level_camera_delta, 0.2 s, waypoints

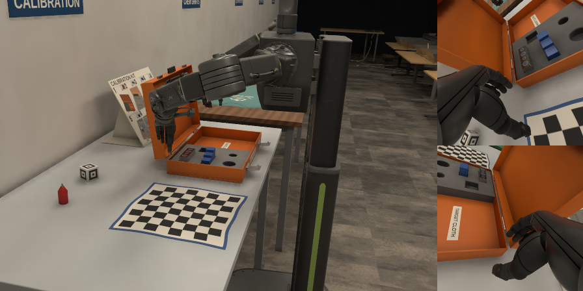R 1 452 1881, 17 97 -20, -74 -1 -68, 48, tips 13 9 104, 18 70 105, 4 70 105, -10 70 102, -24 72 92. L -138 451 1303, 1 100 0, 9 0 -100, 64, tips 13 -1 105, 18 -78 106, 4 -78 105, -11 -78 102, -23 -79 90. Base. Camera 1402, 1 32 95, 100 -4 0

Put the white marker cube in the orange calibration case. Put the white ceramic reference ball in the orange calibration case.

R448507548500506500500t500500500i500499500m500500500r500500500l500499500 L466500483500474500499t500499500i500500500m500500500r500501500l500500500 B500500500
